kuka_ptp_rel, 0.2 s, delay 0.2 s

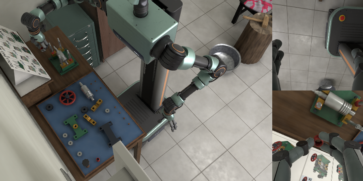R joints 5 60 113 63 -105 -95, 416 -438 1004, 2 -1 -100, -42 91 -1, 8, tips 0 -14 145, 12 10 146, -12 12 146. L joints -57 21 118 13 -60 101, 92 310 714, 0 0 -100, 0 -100 0, 126, tips 0 75 145, 12 -74 147, -12 -74 147. Torso joints 772. Base. Camera 719 670 2446, -32 -33 -89, -74 67 2

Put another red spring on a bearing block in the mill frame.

R: PTP_REL {A1 -2.02, A2 3.23, A3 1.09, A4 2.51, A5 2.88, A6 1.40}
R: GRIP(0.0)
L: PTP_REL {A1 -0.82, A2 -0.09, A3 0.24, A4 -0.40, A5 0.85, A6 0.18}
SET_base({forward -24.4, left -4.9, turn_left 0.11})
